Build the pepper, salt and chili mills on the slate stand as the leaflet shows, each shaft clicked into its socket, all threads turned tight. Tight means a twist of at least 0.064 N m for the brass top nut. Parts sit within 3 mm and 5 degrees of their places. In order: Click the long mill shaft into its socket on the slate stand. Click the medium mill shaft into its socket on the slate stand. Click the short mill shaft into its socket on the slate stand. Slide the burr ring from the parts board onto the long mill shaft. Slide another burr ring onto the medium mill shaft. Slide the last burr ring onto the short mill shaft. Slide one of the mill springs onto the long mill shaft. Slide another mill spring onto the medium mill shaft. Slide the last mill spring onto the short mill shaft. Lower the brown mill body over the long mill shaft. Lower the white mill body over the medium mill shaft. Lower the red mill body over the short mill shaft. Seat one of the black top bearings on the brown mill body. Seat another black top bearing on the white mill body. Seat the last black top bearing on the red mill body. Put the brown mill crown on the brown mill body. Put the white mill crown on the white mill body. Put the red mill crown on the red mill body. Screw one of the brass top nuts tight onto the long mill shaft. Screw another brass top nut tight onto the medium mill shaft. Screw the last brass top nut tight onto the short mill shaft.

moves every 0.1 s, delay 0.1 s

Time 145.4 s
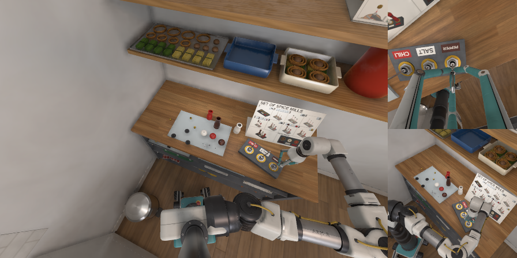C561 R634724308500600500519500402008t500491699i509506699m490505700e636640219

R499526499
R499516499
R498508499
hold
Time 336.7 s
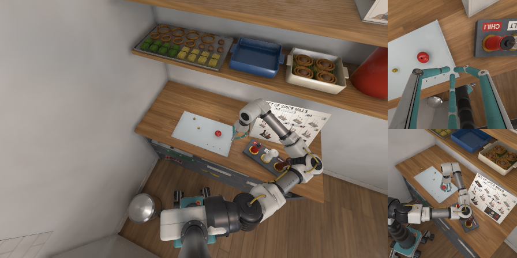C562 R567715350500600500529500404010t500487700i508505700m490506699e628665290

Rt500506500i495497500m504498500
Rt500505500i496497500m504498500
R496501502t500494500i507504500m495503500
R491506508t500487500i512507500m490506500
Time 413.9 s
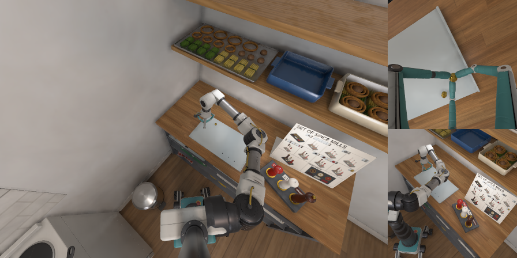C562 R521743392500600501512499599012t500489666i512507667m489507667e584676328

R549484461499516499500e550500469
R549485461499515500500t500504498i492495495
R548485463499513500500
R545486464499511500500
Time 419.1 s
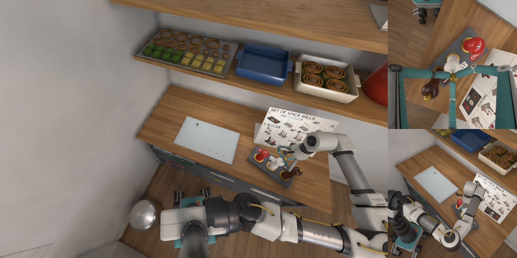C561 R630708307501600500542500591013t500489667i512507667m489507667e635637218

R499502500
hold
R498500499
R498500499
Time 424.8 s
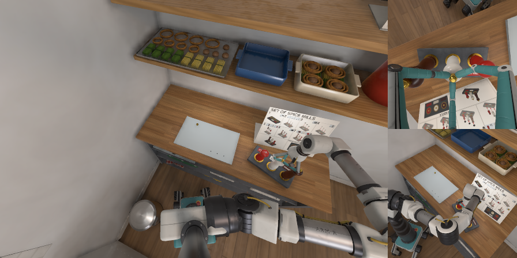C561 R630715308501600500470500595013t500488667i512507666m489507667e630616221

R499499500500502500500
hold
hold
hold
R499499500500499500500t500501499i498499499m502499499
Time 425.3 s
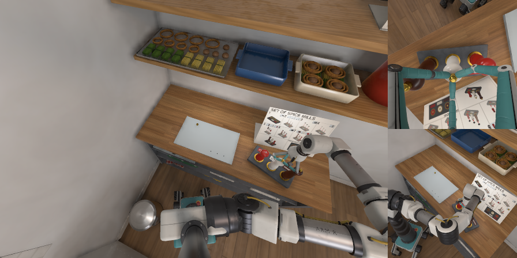C561 R631715308501600500477500597013t500488667i512507666m489507667e630616222

R499499500500498500500t500501500i499500500m501500500
R499499499500497500500t500499500i501501500m499501500
R498500499500493500500t500498500i501501500m498501500
R498499499500476500500t500497500i502501500m498501500
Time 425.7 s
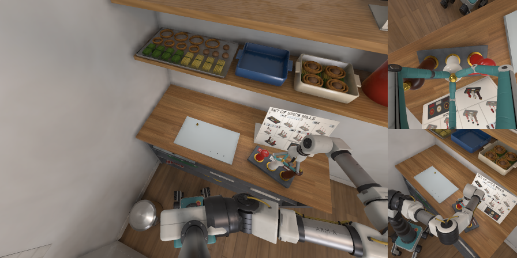C561 R631715308500600500475500597016t500487667i513508667m488508667e630616221

R498499500500455500500t500497500i503501500m497501500
R499499500500437500500t500495500i503502500m496502500e507518497
R499499500500429500500i502501501
R499499500500426499500m499501500
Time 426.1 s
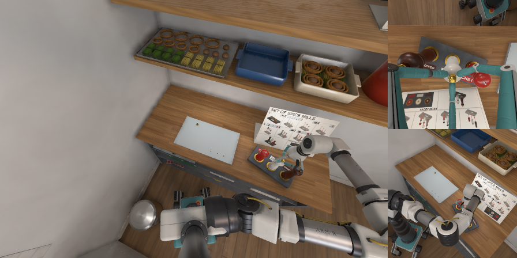C561 R630715308500600501430499571024t500482667i516509667m484509667e631618221

R499498500500426499500e506517498
R498498499500425499500
R498499499500425499500
R499499499500425499500e504514499
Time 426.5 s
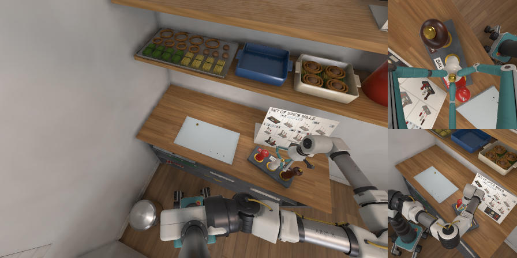C561 R630715308500600501400500492026t500481667i517509668m483510667e632624219

R499499500500425499500
R499498500499426500500
R499499500499426500500e504512501
R498498500500425500500
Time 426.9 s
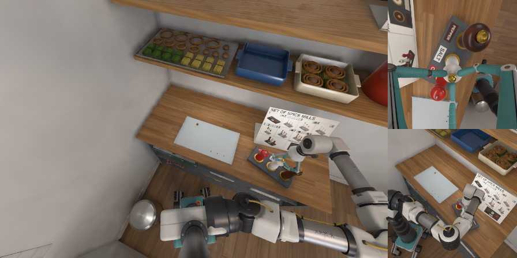C561 R630715308500600500442500419026t500481667i517509668m483510667e633628219

R498499500500425499500
R499498499500425499500e503511499
R498499499500425500500
R499498500500425500500
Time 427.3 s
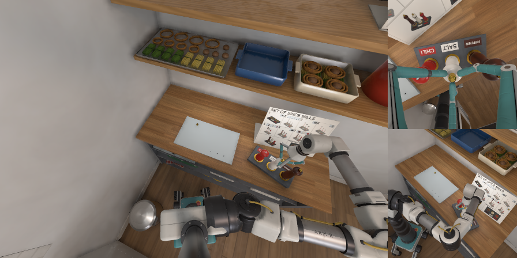C561 R630715308500600500525500403026t500481667i517509668m483510667e634631219

R499499500500425500500e502509500
R499498500500426500500
R498499500500428500500
R499498499500438500500e502508500
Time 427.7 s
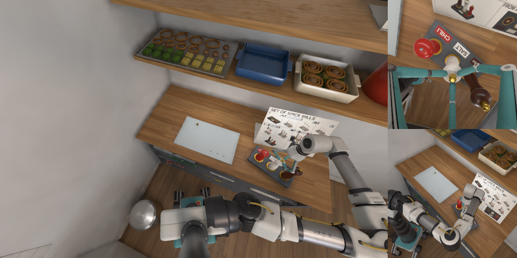C561 R630715308500600500585500448026t500481667i517509668m483510667e635634219

R499499499500449500500
R499499499500458500500
R499499500500461500500
R499499500500462500500
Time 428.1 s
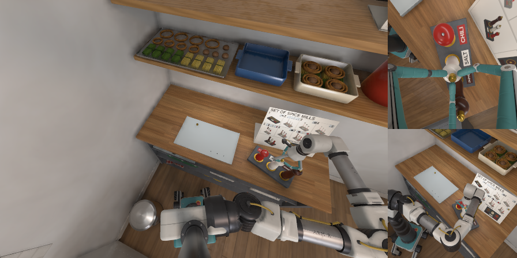C561 R630715308500600500599500517026t500481667i517509668m483510667e635636219

R499498499500463500500
R499498499500463500500e501506499
R498498499500463500500
R498499500500463500500
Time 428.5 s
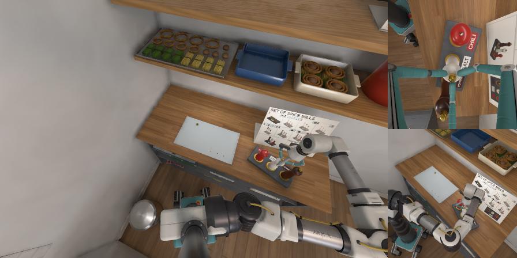C561 R630715308500600500585500553026t500481667i517509668m483510667e636637219

R498499500500463500500
R499499500500463500500
R499499499501465500500
R499499499501475500500
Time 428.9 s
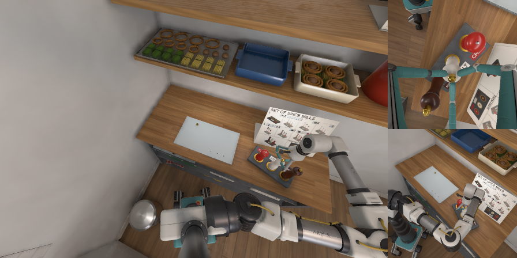C561 R630715308499600500550500587026t500481667i517509668m483510667e636638219

hold
hold
hold
hold
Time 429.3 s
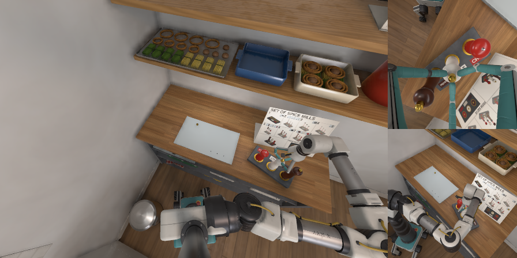C561 R630715308499600501535500594026t500481667i517509668m483510667e636638218

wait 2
Rt500505500i496498500m504497500
hold
Rt500505500i496498500m504498500
Rt500505500i496498500m504498500
Rt500500501i496498500m500501500
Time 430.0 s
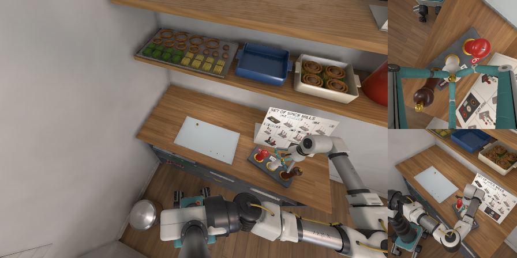C561 R630715308499600501535500594017t500486667i513507667m487507667e636638218

Rt500499500i499500500m499500500
Rt500503498i498498498m503498498
hold
R499499499500513500500e500502501
R499498500500536500500
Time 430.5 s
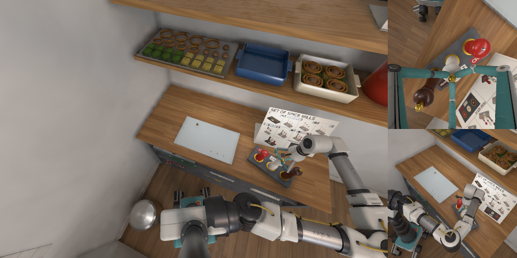C561 R630715308499600501535500594014t500487667i511506667m487507667e636638218

R499498500500558500500e500499502
R499498500499570500500i497499499
R499499500499574500500
R499499500500575500500m503497498e499494501
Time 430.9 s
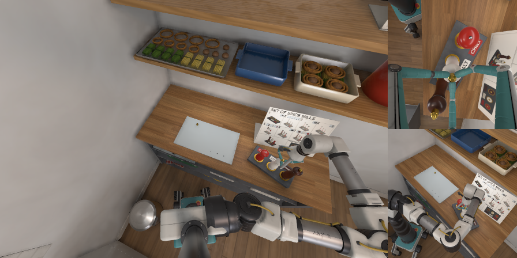C561 R630715308500600501571500570014t500487667i512506667m488507667e636637219

R499498499500575500500t500503498i496499498
R499498499500575500500e499496500
R499498499500575500500
R499498499500575500500
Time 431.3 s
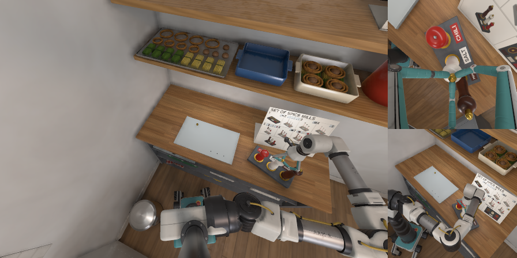C561 R630715308500600500600500491014t500487667i511506667m488507667e635635219

R499498499500575500500e499494501
R499498499500575500500
R499498499500575500500
R499498499500575500500e498493501
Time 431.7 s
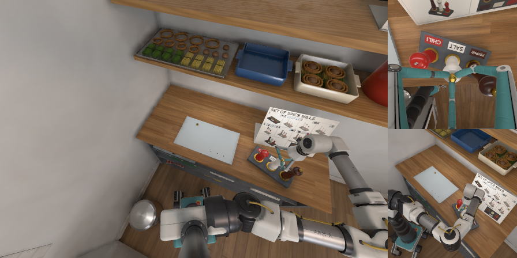C561 R630715308500600500557500418014t500487667i511507667m488506667e635633219

R499498499500574500500
R499498499500574500500
R499498499500575500500e498491501
R499498499500575500500
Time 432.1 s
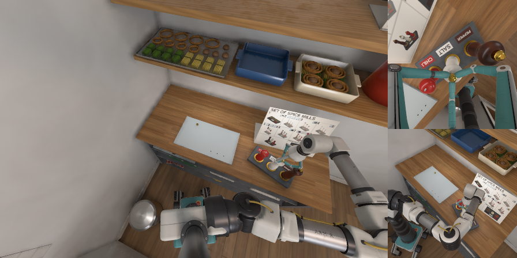C561 R630715308500600500463500407014t500487667i511507667m488506667e634629219

R499498499500575500500i497498498m504499499
R499498499500575500500e498491502
R498498499500568500500
R498498500500557500500
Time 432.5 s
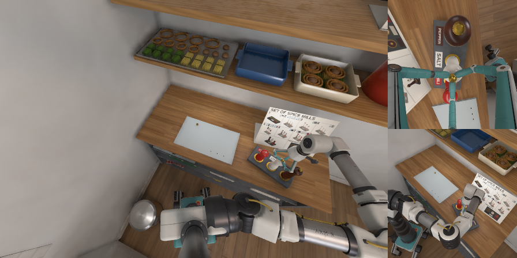C561 R630715308500600500405500469014t500487667i511506667m488507667e633625220

R499498499500546500500
R498498499500540500500m502498499
R499498499500538500500t500502499i496499498m501498499e499496501
R498498499500537500500
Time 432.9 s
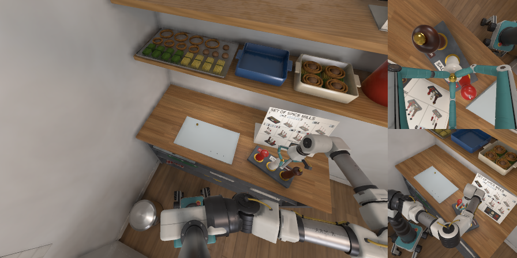C561 R630715308500600500404500529014t500487667i512506667m489507667e632623220

R499498500500537500500
R499498500500537500500
R499498500500537500500
R499498500500537500500e498494502
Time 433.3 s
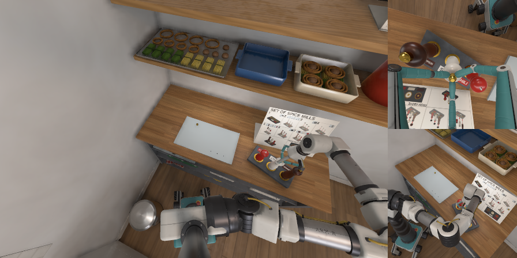C561 R630715308500600500426500567014t500487667i512506667m488507667e631620221

R499498500500537500500
R499498500500537500500
R499498500500531500500
R499498500500519500500
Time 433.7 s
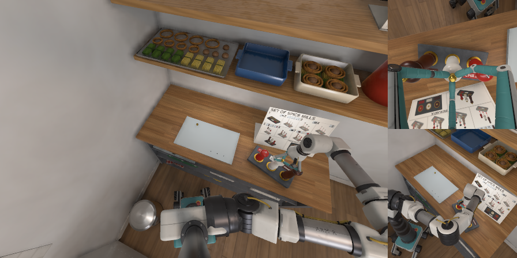C561 R630715308500600500456500590014t500487667i512506667m488507667e630617222

Rt500503499m503499499
Ri495499497m503499498
hold
hold
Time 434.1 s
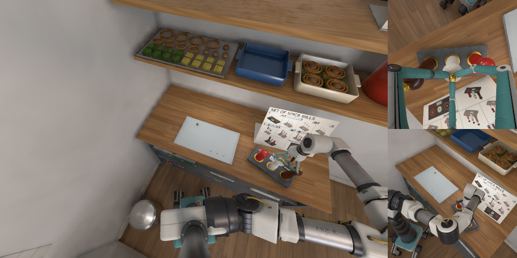C561 R630715308500600500477500597014t500487667i512506667m488507667e630616222

R499499500500499500500t500502499i498499499m501499499
R499499500500494500500t500499500i500500501m500500501e503507500
R499498500500475500500i501500500m499501500
R498498499500453500500t500498500i501501500m498501500
R499499499500436500500t500498500i502501500m498501500e507518497
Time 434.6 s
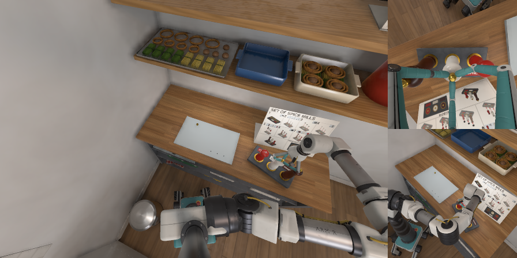C561 R631715308500600500469500595016t500486668i513506668m488507668e630617222

R499499499500429500500t500497500i502502500m498501500
R499499499500426499500t500498500i502501499
R498499499500425499500i501501499m499501500
R498499499500425499500e505516499
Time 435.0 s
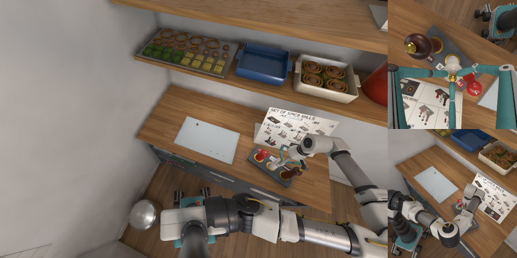C561 R630715308499600500411499546021t500483668i515508668m486508668e632622221

R498499499500425500500
R499499499500425500500
R499499500500425500500e504513500
R499498500500426499500
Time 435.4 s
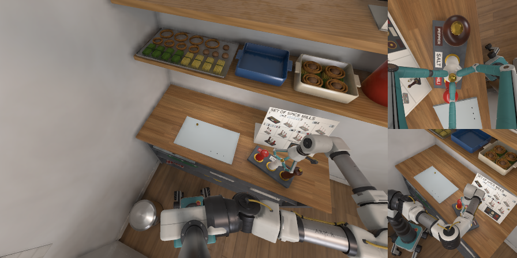C561 R630715308500600500408500461022t500483668i516508667m485509668e633627220

R499498500500426499500i499500500
R499498499500426500500e503512499
R499499499500425500500
R499499500500425500500
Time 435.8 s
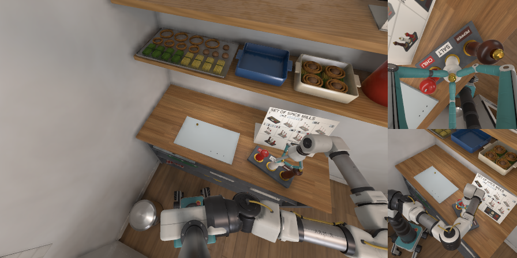C561 R630715308500600500481500402022t500483668i515508667m485509668e634630219

R499499499500425500500e502509500
R498499499500425500500
R498499499500425500500
R499498500500425500500e503511500
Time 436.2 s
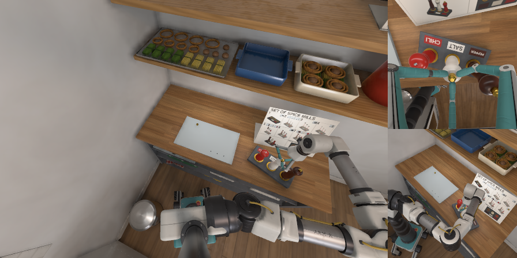C561 R630715308500600500564500423022t500483668i515508667m485509668e635633219

R499498500500427500500
R499498500500438500500
R499499499500449500500
R499499499500458500500
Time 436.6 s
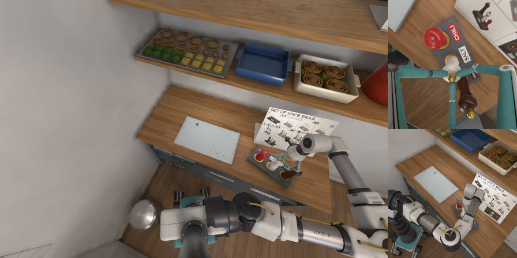C561 R630715308500600500600500492022t500483668i515508667m485509668e635636219

R499499499500462500500
R499499499500463500500e501506500
R499499499500463500500
R498499500500463500500
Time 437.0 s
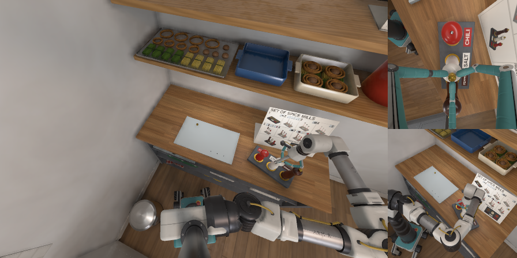C561 R630715308500600500595500532022t500483668i515508667m485509668e636636219

R498499500500463500500
R498499500500463500500
R499498499500463500500
R499498499500463500500e501505500
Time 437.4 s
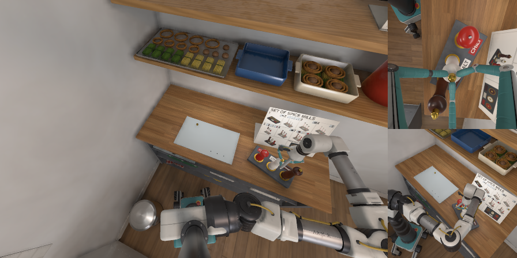C561 R630715308500600500568500573022t500483668i515508667m485509668e636638219

R499498499500465500500
R499499500500475500500
hold
hold
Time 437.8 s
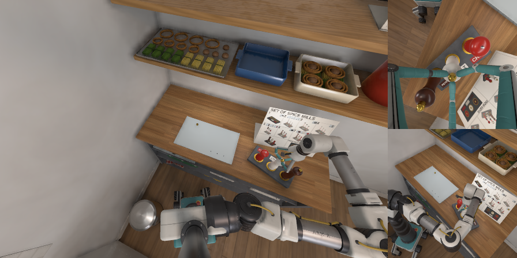C561 R630715308500600500537500593022t500483668i515508667m485509668e636639219

hold
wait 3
Rt500505500i496498500m504497500
hold
Rt500505500i496498500m504497500
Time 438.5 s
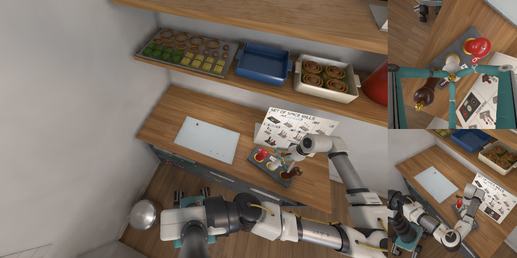C561 R630715308500600500536500593017t500485668i513507667m487507668e636639219

Rt500501499i499500500m501500499
Rt500503498i497498498m504498498
Rt500504497i496497497m504498497
R499499499500513500500
R498498499500536500500
R498498499500558500500e499496500
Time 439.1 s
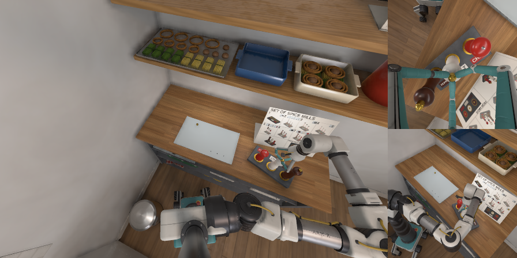C561 R630715308500600500536500593014t500487667i511507667m489506667e636639219

R498498500500570500500
R499498500500573500500e500498500
R499498500500574499500
R499498500500574499500
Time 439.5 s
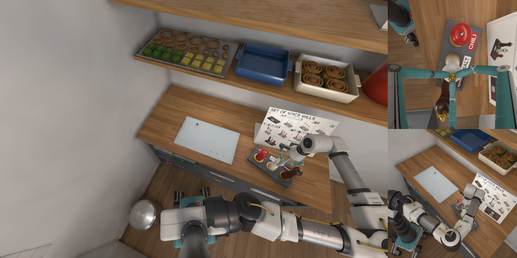C561 R630715308500600500585501553013t500487667i512506667m489507667e635637219

R498498499500575499500
R498498499500575500500e498493499
R499498500501575500500
R499498500501575500500e499496500
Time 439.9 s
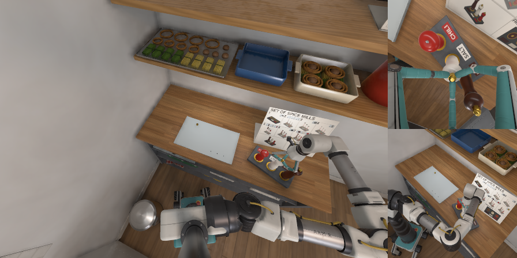C561 R630715308500600500591500459013t500487667i511506667m489507667e635634219

R499498499500575500500
R499498499500575500500
R499498499500575500500e498492502
R499498499500575500500
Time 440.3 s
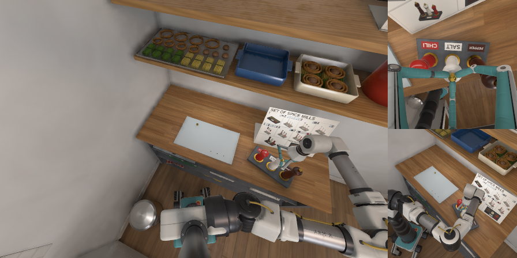C561 R630715308500600500537500407013t500487667i511506667m489507667e635632219

R499498499500575500500i496499498m503497498e499495502
R499498499500575500500
R499498499500575500500
R499498499500574500500
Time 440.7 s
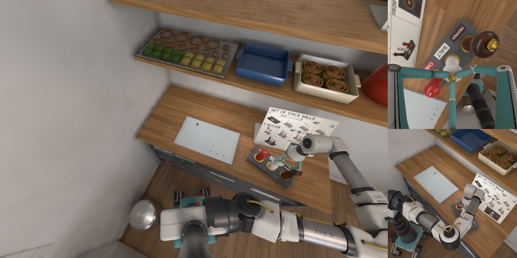C561 R630715308500600500443500418013t500487667i511507667m489506667e634629219

R499498499500574500500e497490502
R499498499500568500500
R499498499500557500500
R499498499500546500500e499495501
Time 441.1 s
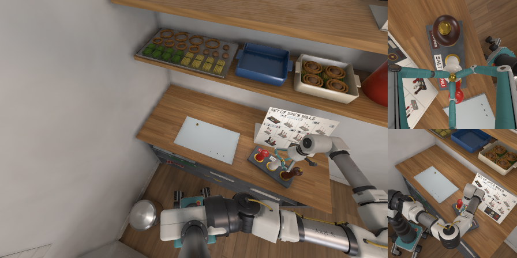C561 R630715308500600500402500479014t500487667i511507667m488506667e633625220

R498498498500540500500
R498498499500538500500
R498498499500537500500
R498498499500537500500
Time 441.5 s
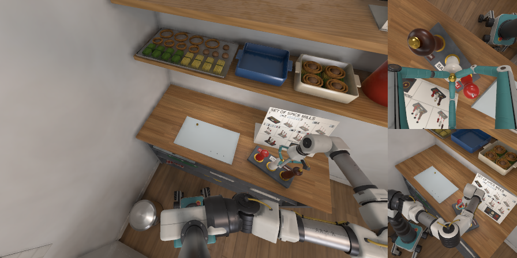C561 R630715308500600500406500534013t500487667i511507667m488506667e632623220

R499498499501537500500e498495500
R499498498501537500500
R498498499500537500500t500503499i497497498
R498498499500537500500
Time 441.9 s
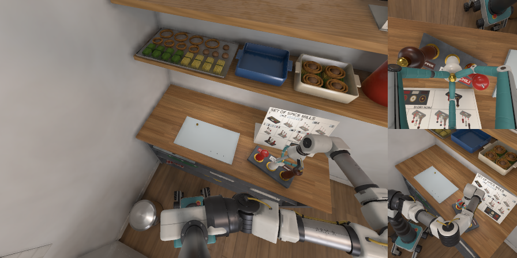C561 R630715308500600500434500575013t500487667i511507667m488506667e631620221

R498498499500537500500e499495503
R498498499500530499500
R498498499500519499500
hold
